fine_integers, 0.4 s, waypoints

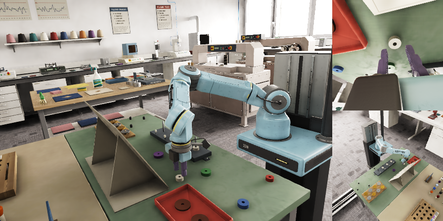R 602 30 38, 0 0 -100, 0 -100 0, 36. Base. Camera 995 616 481, -49 -82 -29, -85 53 -8
60226,3033,3805,31371,-12,-26,3645,0,0,0

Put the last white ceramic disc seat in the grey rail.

60718,2939,2105,31382,-12,-46,3645,-1,0,0
